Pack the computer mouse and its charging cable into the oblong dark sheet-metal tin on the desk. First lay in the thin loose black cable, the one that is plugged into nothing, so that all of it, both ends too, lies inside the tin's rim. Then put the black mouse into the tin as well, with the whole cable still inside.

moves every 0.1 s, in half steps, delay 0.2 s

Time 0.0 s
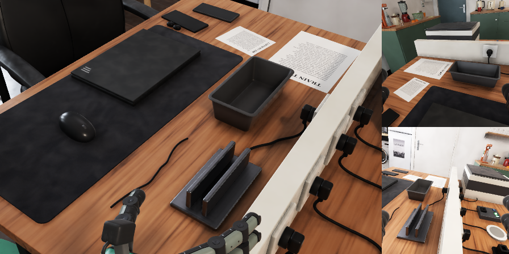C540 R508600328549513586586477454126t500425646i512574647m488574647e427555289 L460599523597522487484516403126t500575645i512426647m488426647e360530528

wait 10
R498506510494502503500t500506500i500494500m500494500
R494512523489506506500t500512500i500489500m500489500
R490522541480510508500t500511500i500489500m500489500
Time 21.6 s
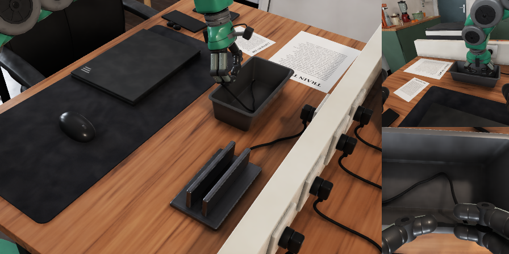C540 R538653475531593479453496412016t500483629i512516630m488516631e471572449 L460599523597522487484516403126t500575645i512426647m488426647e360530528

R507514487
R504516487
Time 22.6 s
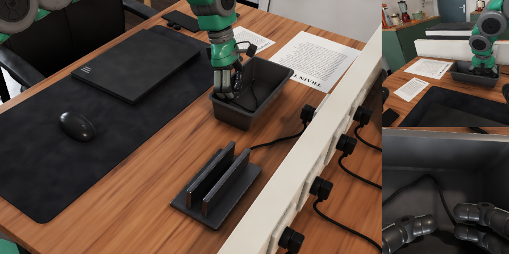C540 R540660469531593479453496412016t500483629i512516630m488516631e472572447 L460599523597522487484516403126t500575645i512426647m488426647e360530528

R496432499
R487428493
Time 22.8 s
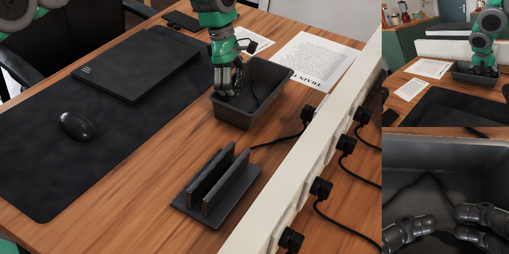C540 R540656469531593479453496412016t500483629i512516630m488516631e471569446 L460599523597522487484516403126t500575645i512426647m488426647e360530528

R480430488e476448490
R480442486
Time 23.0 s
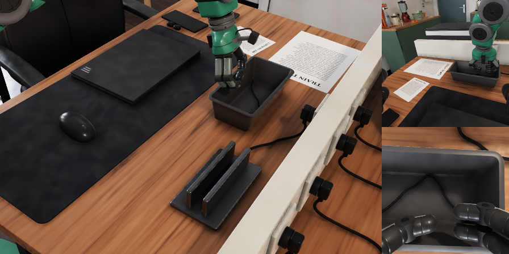C540 R539648469531593479453496412016t500483629i512516630m488516631e469563446 L460599523597522487483516403126t500575645i512426647m488426647e360530528

R482462487
R489480494
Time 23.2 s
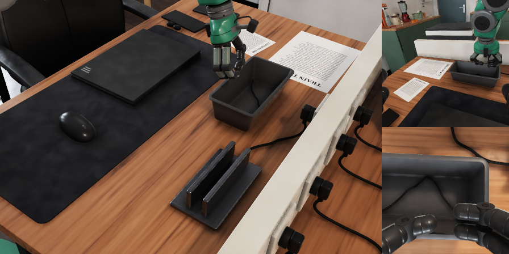C540 R537641467532593479453496412016t500483629i512516630m488516631e466557445 L460599523597522487483516403126t500575645i512426647m488426647e360530528

R496494499
hold
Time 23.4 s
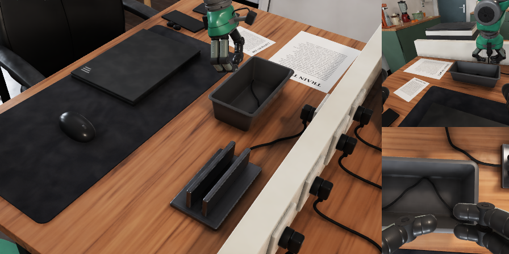C540 R535637466532593479453496412016t500483629i512516630m488516631e464555445 L460599523597522487483516403126t500575645i512426647m488426647e360530528

hold
hold
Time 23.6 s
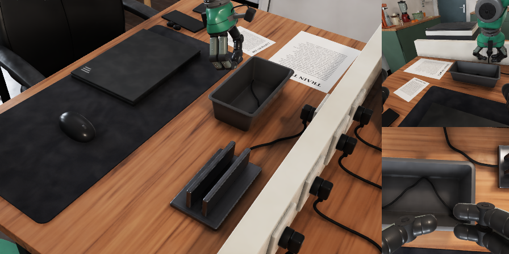C540 R535637466531593479453496412016t500483629i512516630m488516631e464555445 L460599523597522487484516403126t500575645i512426647m488426647e360530528

hold
Rt500498503i500502503m500502503
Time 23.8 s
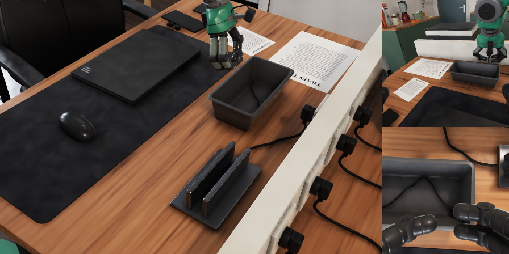C540 R535637466531593479453496412016t500483629i512516631m488516631e464555445 L460599523597522487484516403126t500575645i512426647m488426647e360530528

Rt500486512i500514511m500514511
Rt500465518i500535517m500535517
Rt500454514i500547513m500547513
Rt500459505i500543505m500543505
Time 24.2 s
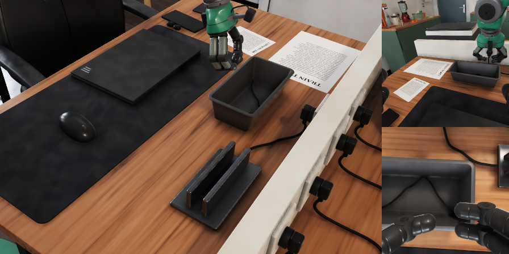C540 R535637466531593479453496412031t500475637i512524638m488524638e464555445 L460599523597522487484516403126t500575645i512426647m488426647e360530528

Rt500476499
Rt500487497i500512498m500512498
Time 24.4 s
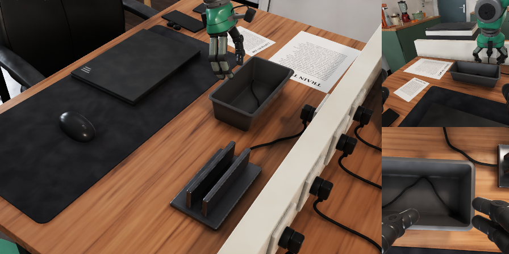C540 R535637466531593479453496412093t500444648i512555649m488555649e464555445 L460599523597522487484516403126t500575645i512426647m488426647e360530528

hold
hold
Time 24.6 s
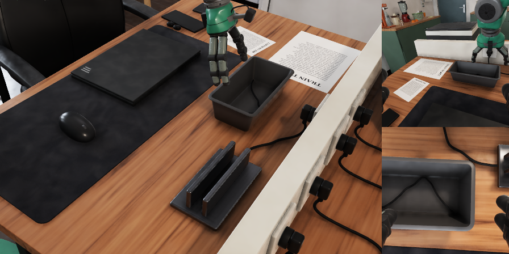C540 R535637466531593479453496412124t500429647i512571647m488571647e464555445 L460599523597522487484516403126t500575645i512426647m488426647e360530528

hold
R480496497504500499500t500510500i500495500m500495500
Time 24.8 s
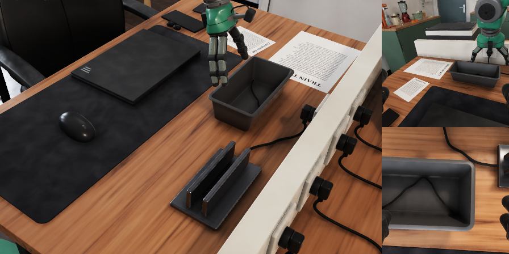C540 R535637466531593479453496412126t500426646i512573647m488573647e464555445 L460599523597522487484516403126t500575645i512426647m488426647e360530528

R459494492510500499500t500513500i500489500m500489500
R446490485511502497500t500512500i500489500m500489500
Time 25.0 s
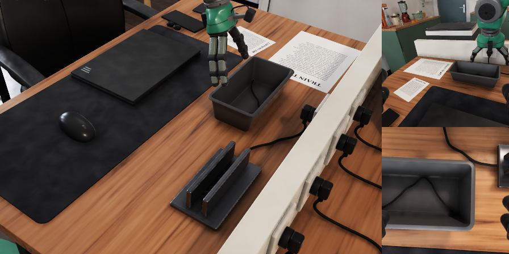C540 R535637466531593479453496412126t500426645i512573647m488573647e462553445 L460599523597522487484516403126t500575645i512426647m488426647e360530528

R441490482511502497500t500508499i500489499m500490499
R438490485511502497500t500506500i500489500m500490500
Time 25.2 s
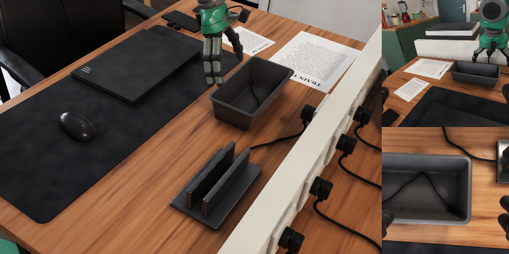C540 R529637465532593483453500412112t500436646i512565647m488565647e455547446 L460599523597522487483516403126t500575645i512426647m488426647e360530528

R429490485514500497500t500505500i500489500m500489500e415464510
R424492485514500497500t500505500i500495500m500495500e407472510
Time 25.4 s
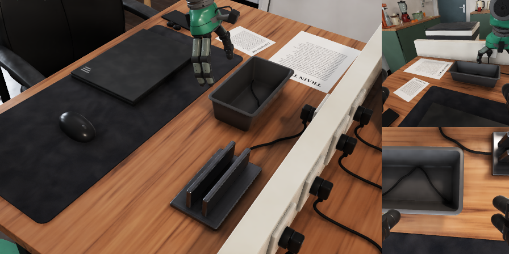C540 R523636463533594488452505412101t500441645i512559647m488559647e447542447 L460599523597522487483516403126t500575645i512426647m488426647e360530528

R425490481516502496500t500506500i500496500m500496500e409472507
R424492482518502496500t500498500e421466496
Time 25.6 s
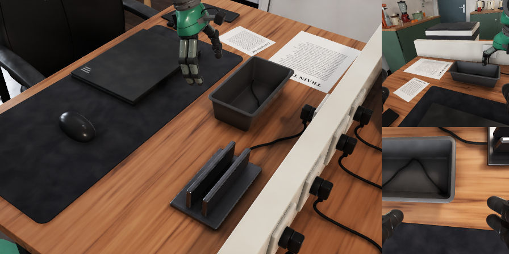C540 R515634461535594493453511413092t500444646i512552647m488553647e436538448 L460599522597522487483516403126t500575645i512426647m488426647e360530528

R425494481518502496500t500507501i500490500m500490500e434458484
R421496482517502497500t500501500i500498500m500498500e447454468
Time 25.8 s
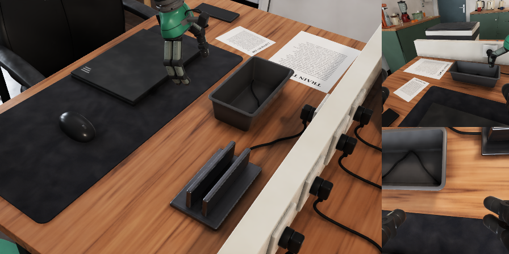C540 R507634459536593500452518414087t500447646i512551647m488552647e428534447 L460599523597522487483516403126t500575645i512426647m488426647e360530528

R413502482518502496500t500503500i500498500m500499500e453452451
R404506482518502499500t500501500i500503500m500503500e451460447
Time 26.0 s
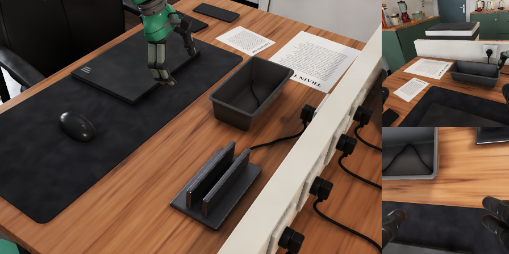C540 R499633457538592507452526416082t500448646i512547647m488547647e422529443 L460599523597522487483516403126t500575645i512426647m488426647e360530528

R397514480507506513500t500501500
R398516479494510525500
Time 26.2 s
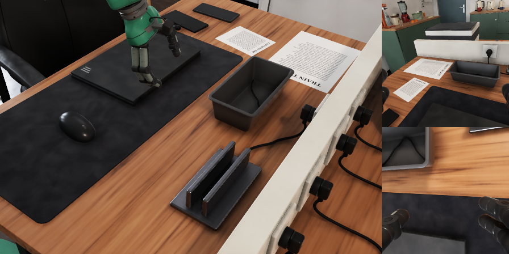C540 R490633455540591514453533419081t500449646i512547647m488548647e417524436 L460599523597522487483516403126t500575645i512426647m488426647e360530528

R401524482490510530500
R404532482490510530500
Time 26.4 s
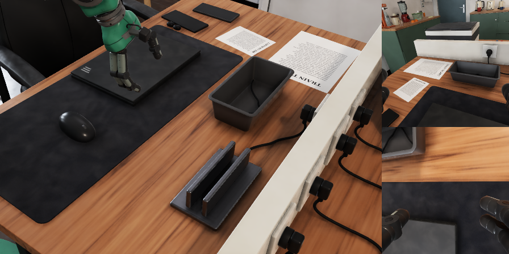C540 R479635452535592514448532421082t500449646i512548647m488549647e411523437 L460599523597522487483516403126t500575645i512426647m488426647e360530528

R408542483491510528500
R413552482491508528500
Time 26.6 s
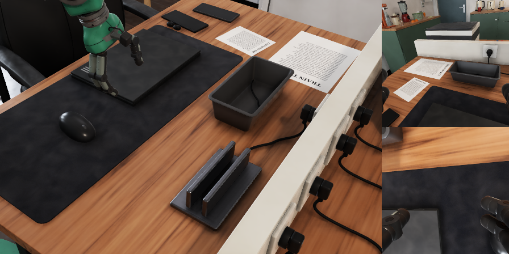C540 R468638450527596510443524422082t500450646i512549647m488549647e406525439 L460599523597522487484516403126t500575645i512426647m488426647e360530528

R424562485491508528500
R439564489491508528500
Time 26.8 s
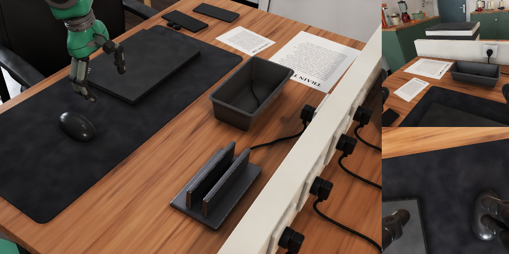C540 R458643448519598506438517423082t500450646i512549647m488549647e404527441 L460599523597522487483516403126t500575645i512426647m488426647e360530528

R459556495494506523500
R479542498496504515500
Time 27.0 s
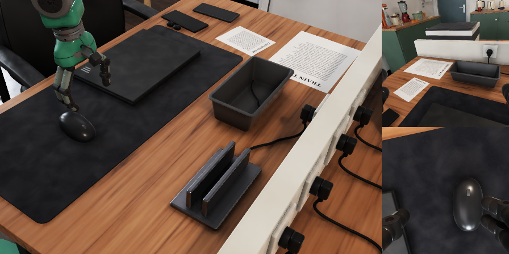C540 R450649446510600503434508425082t500450646i512549647m488549647e406531444 L460599523597522487484516403126t500575645i512426647m488426647e360530528

R494522500
R500508500500502503500
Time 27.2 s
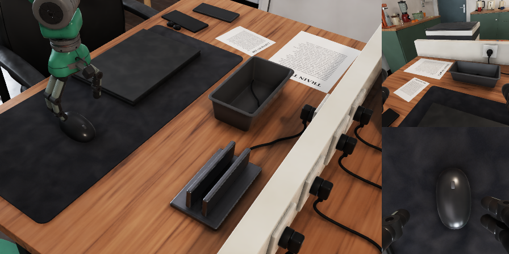C540 R446655445502600500432502426082t500450646i512549647m488549647e409534446 L460599523597522487484516403126t500575645i512426647m488426647e360530528

hold
hold
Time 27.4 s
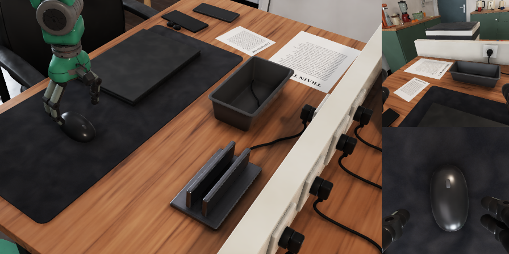C540 R446657445500600500432500427082t500450646i512549647m488549647e410535446 L460599523597522487484516403126t500575645i512426647m488426647e360530528

R494514497500498500500t500504500i500497500m500497500
R492528494500496500500t500505500i500495500m500496500
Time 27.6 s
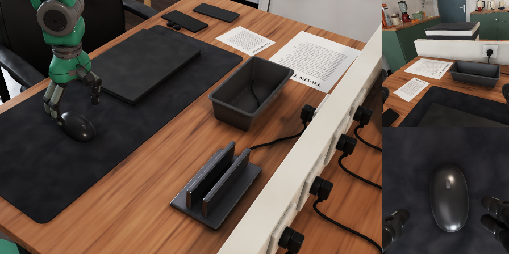C540 R446657445500600500431500427082t500450646i512549647m488549647e410535446 L460599523597522487484516403126t500575645i512426647m488426647e360530528

R492536494m500496500
R494538497i500498500m500498500
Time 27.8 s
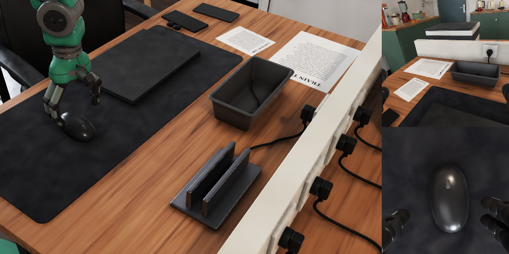C540 R445659445500600500432500427079t500451646i512547647m488548647e412536446 L460599523597522487484516403126t500575645i512426647m488426647e360530528

R499532499500500500500t500509499i500493500m500493500
R499522499t500501500i500499500m500499500
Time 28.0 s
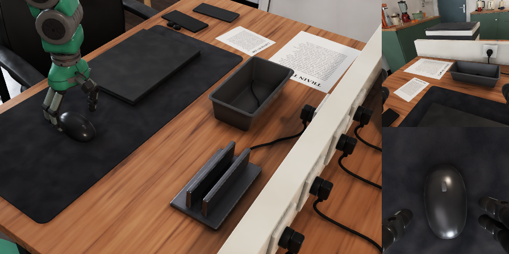C540 R444663444500600500433500426074t500454646i512544647m488546647e415538446 L460599523597522487484516403126t500575645i512426647m488426647e360530528

R499516499t500505500i500495500m500494500
R500512500t500496500i500503500m500502500
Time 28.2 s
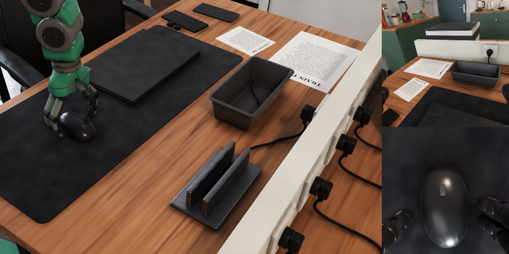C540 R445666444500600500433500426067t500458646i512542647m488543647e418540446 L460599523597522487484516403126t500575645i512426647m488426647e360530528

R500508500
hold
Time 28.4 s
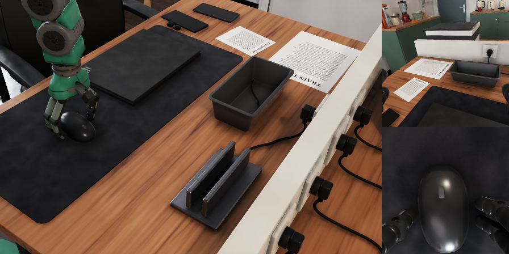C540 R444668444500600500433500426065t500458646i512541647m488541647e419541447 L460599523597522487484516403126t500575645i512426647m488426647e360530528

hold
hold
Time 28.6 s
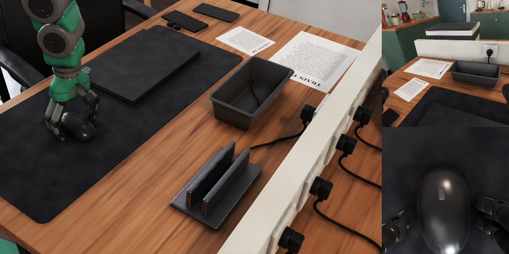C540 R444668444500600500433500426070t500456646i512542647m488543647e419541447 L460599523597522487484516403126t500575645i512426647m488426647e360530528

Rt500503500i500497500m500497500
Rt500505500i500495500m500495500
hold
Rt500505500i500495500m500495500
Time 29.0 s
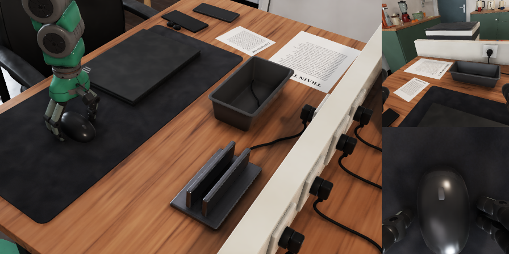C540 R444668444500600500433500426069t500456646i512543647m488543647e419541447 L460599523597522487484516403126t500575645i512426647m488426647e360530528

Rt500505500i500495500m500495500
Rt500505500i500495500m500495500
